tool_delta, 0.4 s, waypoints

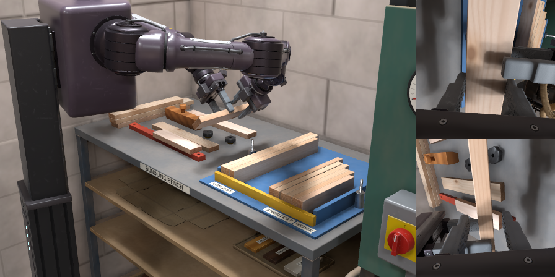R 91 509 1603, -46 71 53, 47 71 -53, 43. L 50 523 1598, 47 70 -54, 46 -71 -53, 49. Base. Camera 685, 0 36 93, 100 1 0

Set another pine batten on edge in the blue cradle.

R500499503 L500499499500500500490 B500500499
